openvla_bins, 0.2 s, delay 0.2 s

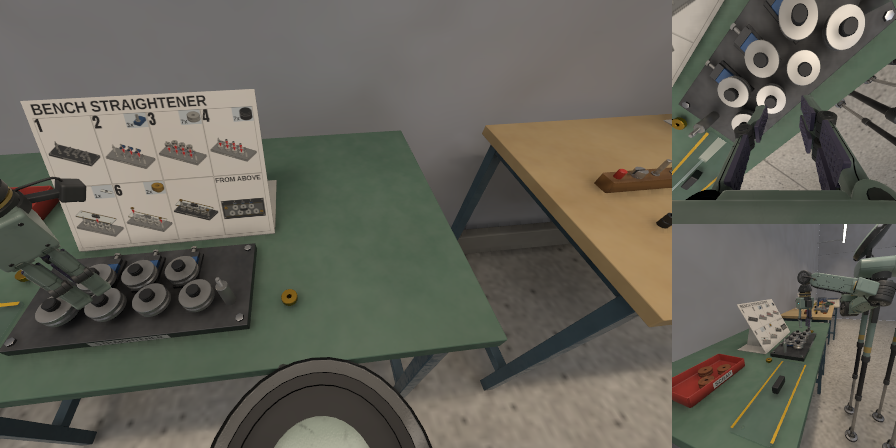R -373 83 402, 0 66 75, 79 46 -41, 40. Base. Head -7 49. Camera 496, 0 -66 -75

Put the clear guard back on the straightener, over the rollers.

128 128 128 128 128 128 85 128 153 128 128 128
